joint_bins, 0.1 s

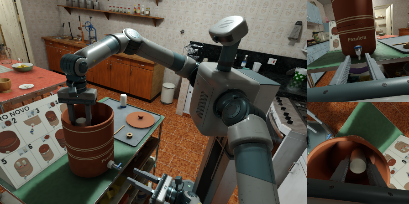R joints 113 -3 -113 66 -59 78 153, 657 97 1101, 0 0 -100, 100 -3 0, 47. L joints 27 64 -97 129 -85 -56 119, 437 185 901, 85 -52 1, -52 -85 0, 44. Torso joints 745. Base. Camera 473 695 1543, -15 -87 -46, -99 12 10

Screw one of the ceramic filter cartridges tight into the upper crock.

128 128 128 128 128 128 129 73 128 128 128 128 128 128 128 88 128 128 128 128
